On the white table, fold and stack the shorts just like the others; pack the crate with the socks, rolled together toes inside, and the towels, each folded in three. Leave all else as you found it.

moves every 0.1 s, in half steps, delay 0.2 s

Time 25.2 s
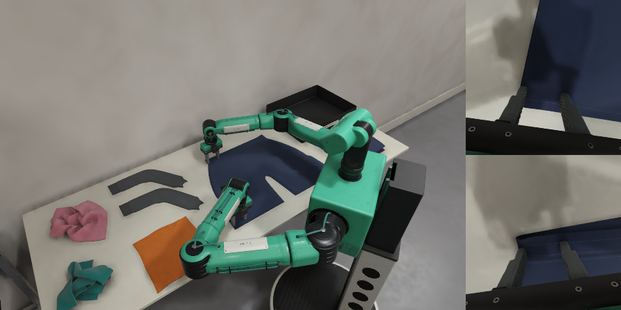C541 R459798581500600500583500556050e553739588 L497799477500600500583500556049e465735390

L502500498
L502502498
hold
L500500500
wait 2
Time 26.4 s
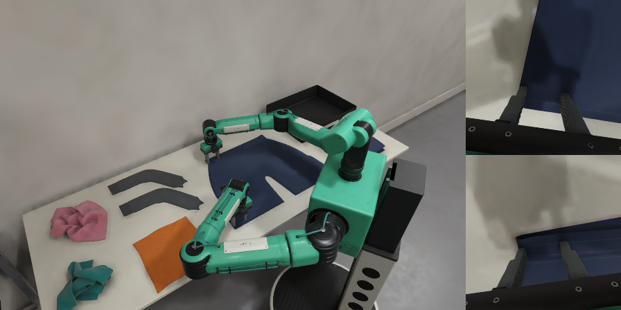C541 R459798581500600500583500556050e553739588 L497800477500600501583500556049e465735390

L500502500
L500504500
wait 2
R502504500500500500493 L504504500500500500494
R504504502500500500490 L504504500500500500490
R506504502 L506504502
R508504503500500500493 L506504502500500502493
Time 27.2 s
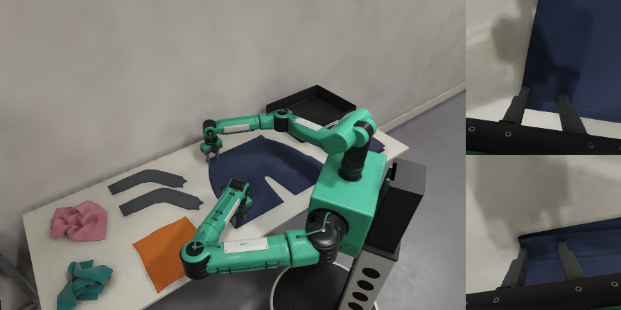C541 R459798581500600500583500556040e553739588 L497800477500600501583499556039e465735390

R508504504 L506504502
R508504504500500500495 L506504502498500500496
L506504502
R506504504500500500495 L506504502500500500495e499494508
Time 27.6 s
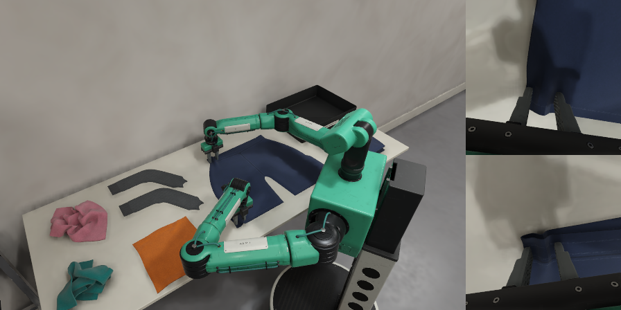C541 R460798581500600500583500556029e554739589 L498800478500600501583500556028e465735392

R508504504 L506504502e500496506
R508504504500500500495 L506504500500500500495
R508504504 L506504500
R508504503500500500494 L506504500498500500495
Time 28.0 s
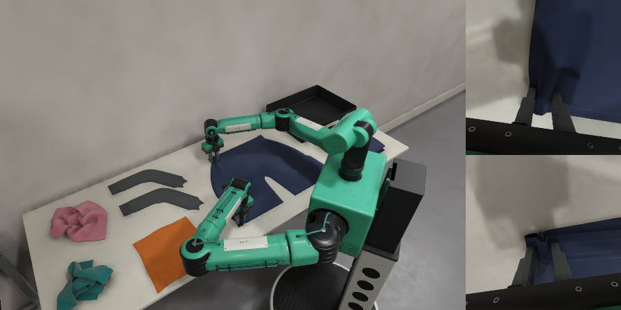C541 R461798582500600500583500556019e555739590 L499800478500600501583500556018e464735393

R508504504 L508504503
R506504504500500500496 L508504503500500500495
R508504504
R506506502502500500497 L506504500500500500494
